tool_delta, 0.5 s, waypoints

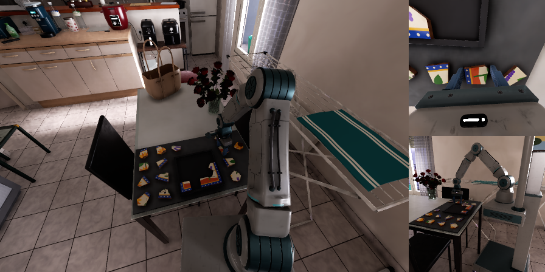R 101 711 550, 0 100 0, -39 0 92, 62. Base. Camera 1489, 0 74 68, 100 0 0

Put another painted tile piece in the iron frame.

R504498477500500500489 B500500500
